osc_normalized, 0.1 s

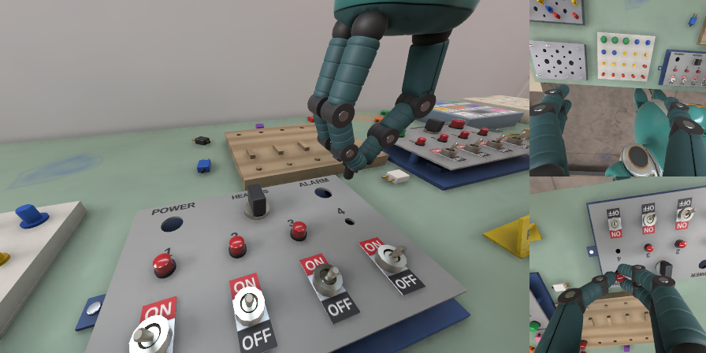R 320 -160 109, 1 1 -100, 8 100 1, 2, tips 0 -10 145, 12 8 146, -12 10 147. L 305 315 391, 0 0 -100, 0 -100 0, 126, tips 0 75 145, 12 -74 147, -12 -74 147. Base. Head -18 33. Camera 192 -27 183, 80 -26 -54, -30 -95 0

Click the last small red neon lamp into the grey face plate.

[-0.030, -0.002, -0.061, -0.006, 0.002, 0.025, 1.00, 0.000, 0.000, 0.000, 0.000, 0.000, 0.000, 0.000, 0.000, 0.000, 0.000, 0.000, 0.000, 0.000, 0.000, 0.000, -1.00, 0.000, 0.000, 0.000, 0.000, 0.000, 0.000, 0.000, 0.000, 0.000, 0.000, 0.000, 0.000, 0.000, 0.000]
